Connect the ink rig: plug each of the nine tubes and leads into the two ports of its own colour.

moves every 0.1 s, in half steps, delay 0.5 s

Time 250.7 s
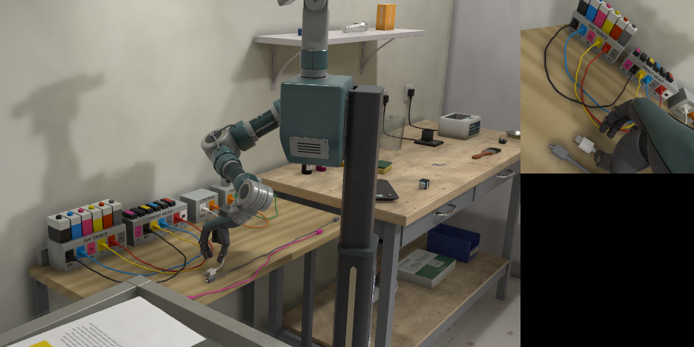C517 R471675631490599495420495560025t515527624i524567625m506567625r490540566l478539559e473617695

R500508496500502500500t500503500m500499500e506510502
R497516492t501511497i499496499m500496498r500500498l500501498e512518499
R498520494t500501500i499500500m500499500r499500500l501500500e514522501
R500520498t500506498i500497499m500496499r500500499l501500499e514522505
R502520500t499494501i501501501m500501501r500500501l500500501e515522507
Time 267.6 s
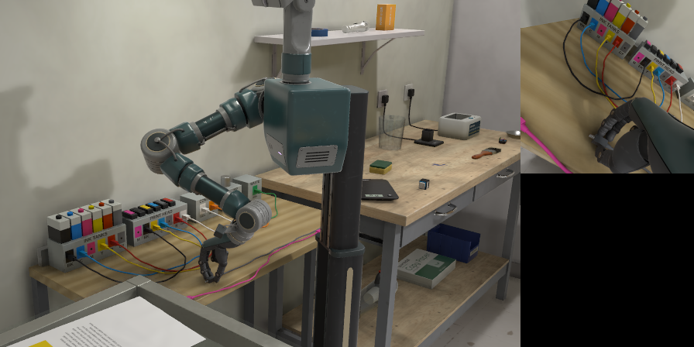C517 R471682618490599495423495563011t515533624i524558625m506559625r490540567l479539560e435605646

Rt503528488i498488495m499489494l501500497
Rt503528487i498487494m499487493r500500497
R504500500t503527488i498486494r500500497l501501497
R504490500r500500497
R500476500500502500500t503523491i497488496m499489495r500500497l500500498
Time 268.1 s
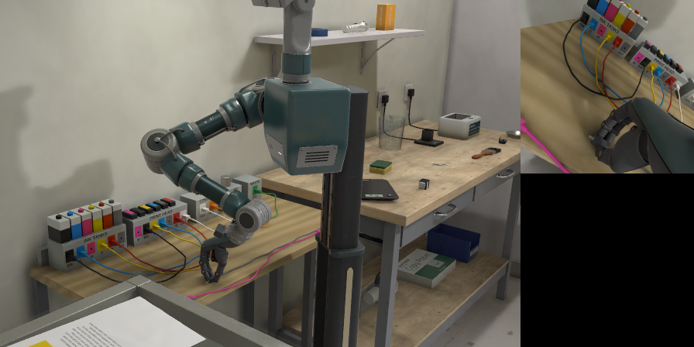C517 R471682618490599495423495563007t515535624i523557625m506557625r490540565l478539559e435605646

R484462503500514500500t502519493i497491497m499491496r500500497l500500498
R468454506500526500500l500501498e478460522
R449456510502540500500r500501497l500501498e470444530
R435464513502552500500l500501498e471450544
R425474514500558500500e473446546
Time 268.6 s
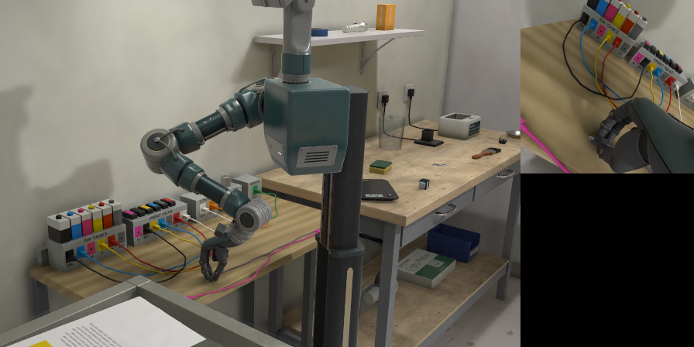C517 R470679619490599495424495565005t515537624i524557625m506557625r490540560l479540555e434604646

R421482516500560500500t503521492i498489496m499490495r500501499l500501499e478454550
R421486514500560498500t503520493i498490497m499490496
R423492516500560498500t503521492i498489496r499501499e487474547
R423496516500560500500t503524490i497487495m500488495r499501499e490470533
R423494516502560500500t504527488i497486494m500486493r500502499e493480537
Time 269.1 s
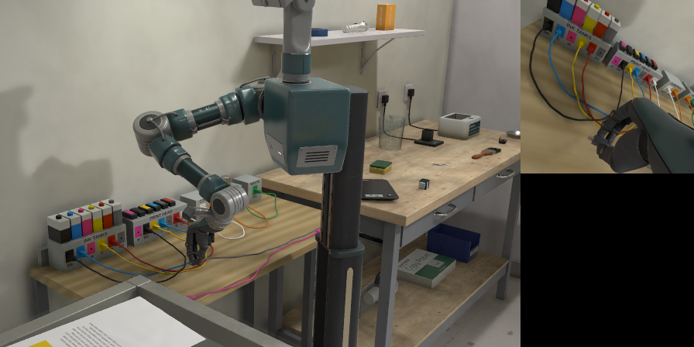C517 R456670622489599500453495588005t515537624i524557625m506557625r490541557l478541552e428591655

R427496521500560500500t504528487i497485494e495494542
R434496529500560500500r500501500
R447498542500560500500m499486493
R460500553500560500500
R471504566500558500500
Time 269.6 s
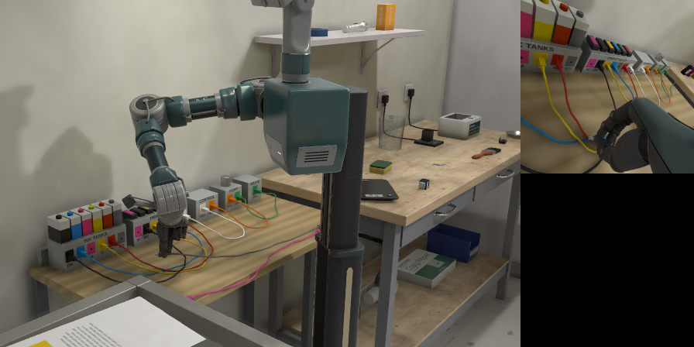C517 R434668627492599506508495600005t515537624i524557625m506556625r490542556l478542551e424584667

R477508574500554500500
R473514568500538500500
R466518555500520500500
R470514534
R479510518
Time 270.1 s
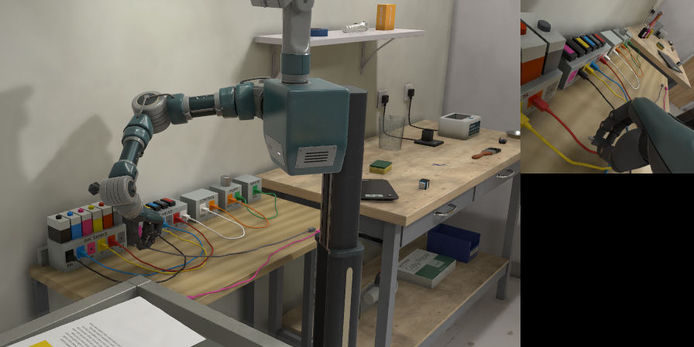C517 R421668639497600509560495580004t515537624i525556625m505556625r490543556l478542551e424585682

R492504507
R500500502
hold
hold
R494502504500502500500
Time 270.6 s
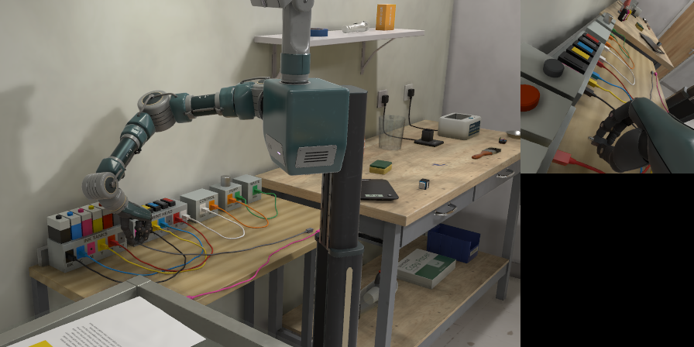C517 R413671652499600509574495567004t515537624i525556625m505556625r490543556l478542551e426587692

R485504511
R483504515500502498500
R483502515
R487500511500502500500
R489500509
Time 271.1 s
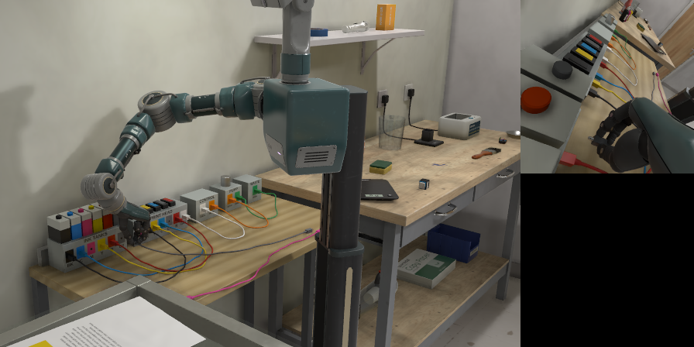C517 R412672653499600510574495567004t515537624i525556625m505556625r490543556l478542551e426587692

R490498507
R492498507
R492498507
R494500504
R496500504
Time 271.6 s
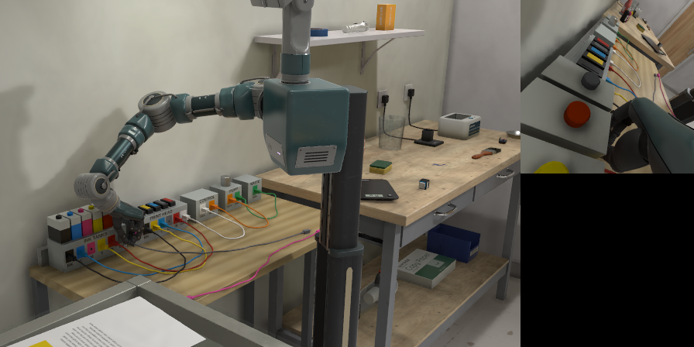C517 R408673657500600509575494566004t515537624i525556625m505556625r490543556l478542551e426587693

hold
hold
R492500505
R488498507
R487498509500500502500
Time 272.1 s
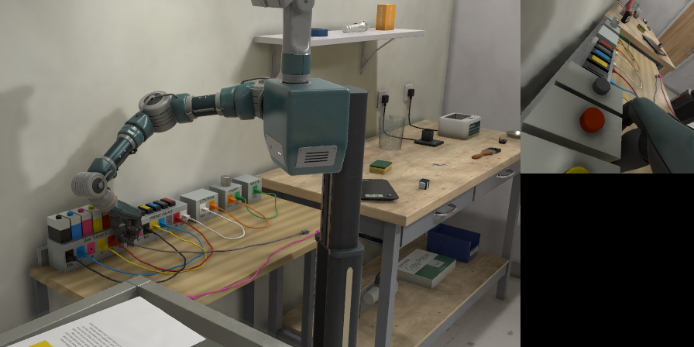C517 R406673658500600509575494566004t514537624i525556625m505556625r490543556l478542551e426587693

R485500509
R483500511
R483500511
hold
R485500509
